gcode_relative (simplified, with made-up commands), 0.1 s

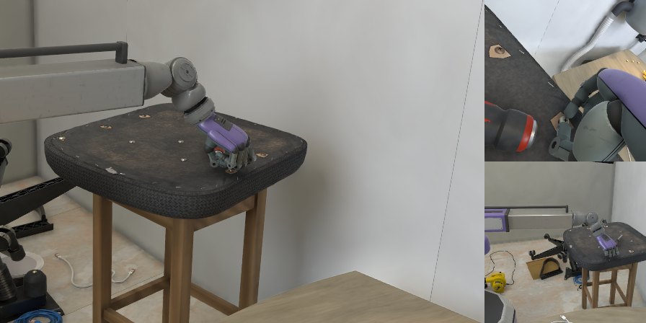R 553 729 200, -1 14 -99, 100 8 0, 0, tips 19 36 103, 19 59 103, 7 34 79, -9 29 72, -18 31 63. Camera 964 -712 783, -24 90 -35, 96 28 7

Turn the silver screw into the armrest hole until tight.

G91 G1 X0.3 Y-0.3 Z-0.1 A-2.1 B-0.8 C12.1 S0.0
M100 (thumb) -0.5 -1.6 -0.1
M100 (index) -0.5 1.8 0.5
M100 (middle) 0.0 0.5 1.4
M100 (ring) 0.1 0.5 1.9
M100 (little) -1.1 0.3 1.3
